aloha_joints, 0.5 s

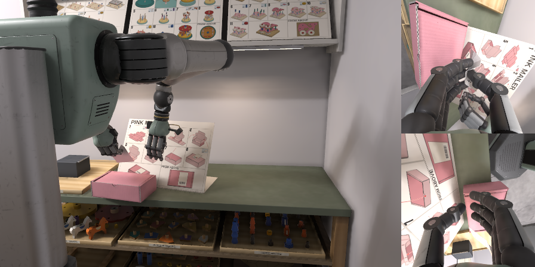R joints 94 24 -107 92 -68 7 -16, 542 -75 155, -2 14 -99, -99 10 4, 7, tips 0 -13 145, 23 11 147, 0 11 146, -23 12 147. L joints 110 -1 -132 132 -75 -45 53, 476 75 187, 69 -1 -72, 72 11 69, 0, tips 0 6 144, 23 0 145, 0 -7 147, -23 -1 145. Torso joints 859. Base. Camera -631 -543 508, 95 23 -21, 24 -97 -2
[1.927, -0.025, -2.307, 2.305, -1.303, -0.793, 0.921, 0.00, 0.000, 0.006, 0.144, 0.023, 0.000, 0.145, 0.000, -0.007, 0.147, -0.023, -0.001, 0.145, 1.637, 0.422, -1.861, 1.601, -1.183, 0.123, -0.285, 0.06, 0.000, -0.013, 0.145, 0.023, 0.011, 0.147, 0.000, 0.011, 0.146, -0.023, 0.012, 0.147, 0.859, 0.000, 0.000, 0.000]

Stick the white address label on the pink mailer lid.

[1.921, -0.146, -2.334, 2.272, -1.319, -0.848, 0.866, 0.00, 0.000, 0.002, 0.143, 0.023, 0.000, 0.145, 0.000, 0.004, 0.142, -0.023, -0.001, 0.145, 1.636, 0.422, -1.861, 1.600, -1.182, 0.123, -0.286, 0.06, 0.000, -0.013, 0.144, 0.023, 0.012, 0.146, 0.000, 0.012, 0.146, -0.023, 0.012, 0.146, 0.860, 0.000, 0.000, 0.000]
